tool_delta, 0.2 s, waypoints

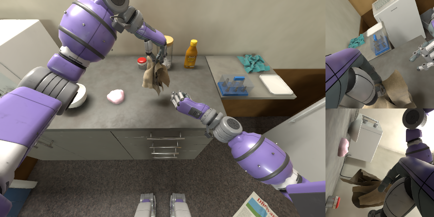R 71 379 344, -22 16 96, -93 -33 -16, 24, tips 15 20 124, 15 74 125, 6 43 74, -10 40 66. L -24 281 425, 1 100 0, -98 1 -21, 0, tips 17 -49 120, 17 -60 126, 4 -52 123, -12 -50 121. Base. Head 0 54. Camera 1411, 0 81 58, 100 0 0

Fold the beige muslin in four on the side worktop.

R511519497486486489501t500500500i500500500m500500500r500500500 L498500492500500497500t503477487i502523491m501505497r500500500 B500499500 E498496
